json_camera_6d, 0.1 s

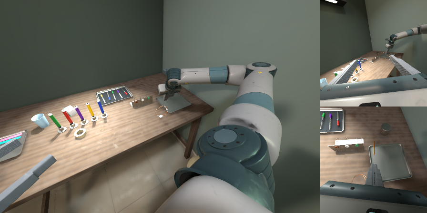R 36 -56 834, -13 34 93, 97 -16 20, 0. L -337 119 315, 34 -54 77, 94 21 -26, 128. Camera 1365, 0 -77 -63
{"right": {"position": [0.036, -0.056, 0.834], "rotation": [-0.219, -0.926, 0.308, 0.967, -0.163, 0.198], "gripper": 0.000}, "left": {"position": [-0.337, 0.119, 0.315], "rotation": [0.023, -0.816, -0.578, 0.941, 0.213, -0.263], "gripper": 0.128}}

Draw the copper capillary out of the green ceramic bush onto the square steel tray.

{"right": {"position": [0.079, -0.083, 0.864], "rotation": [-0.073, -0.941, 0.330, 0.996, -0.054, 0.065], "gripper": 0.000}, "left": {"position": [-0.338, 0.119, 0.315], "rotation": [0.023, -0.815, -0.578, 0.941, 0.213, -0.263], "gripper": 0.128}}
